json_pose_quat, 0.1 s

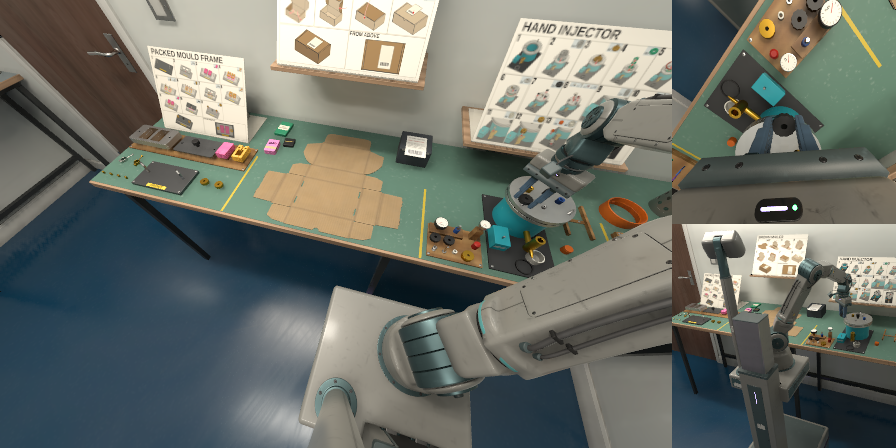R 488 -229 160, 0 1 -100, 67 74 1, 31. Base. Camera -9 168 634, 51 14 -85, 26 -97 0
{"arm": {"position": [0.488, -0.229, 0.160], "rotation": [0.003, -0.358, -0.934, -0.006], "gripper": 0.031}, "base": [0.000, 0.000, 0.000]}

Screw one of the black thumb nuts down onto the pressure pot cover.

{"arm": {"position": [0.503, -0.246, 0.163], "rotation": [0.002, -0.234, -0.972, -0.007], "gripper": 0.022}}
